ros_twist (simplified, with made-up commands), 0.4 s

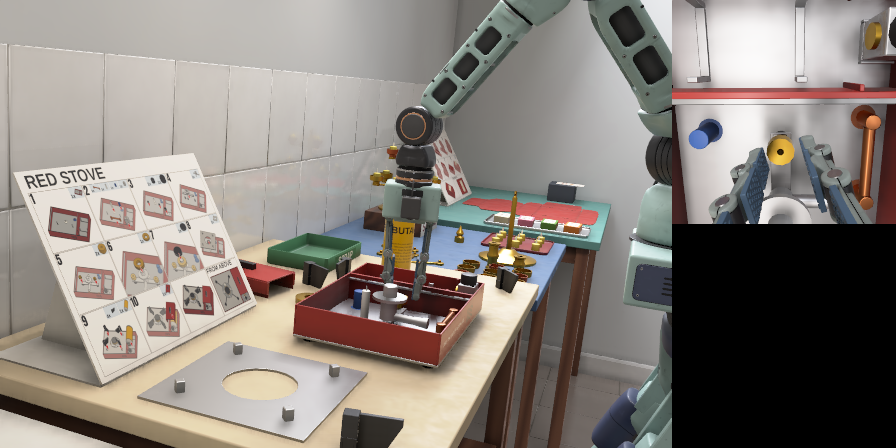R 458 140 892, 0 1 -100, -96 -27 0, 34. Base. Camera 110 1331 1236, 37 -91 -19, -92 -39 8

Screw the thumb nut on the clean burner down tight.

twist: {linear: {x: 0.001, y: 0.000, z: 0.000}, angular: {x: 0.01, y: -0.03, z: 2.16}}
gripper: {position: 0.034}
cmd_vel: {linear: {x: 0.000, y: 0.000}, angular: {z: 0.000}}
